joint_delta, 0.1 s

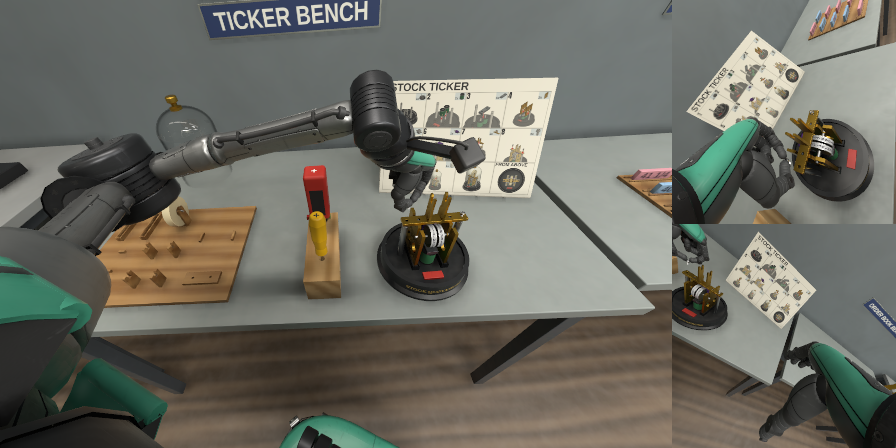R joints 28 66 21 120 83 -100 6, 417 -360 1097, 0 -1 -100, 94 35 0, 96, tips 15 -12 123, 21 106 124, 4 106 125, -13 107 122, -28 104 102. L joints 85 45 -72 118 57 -80 53, 498 64 978, 0 0 -100, -95 32 0, 0, tips 18 -36 106, 19 -55 108, 7 -44 66, -10 -42 58, -22 -41 53. Torso joints 230. Base. Head 24 38. Camera 140 34 1283, 62 32 -71, 40 -92 -6

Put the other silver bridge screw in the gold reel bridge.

R499499501500500500499500t500500500i500500500m500500500 L485499480498473518512500t500496498i501504498m500500499r500500499l500500500 B500500500
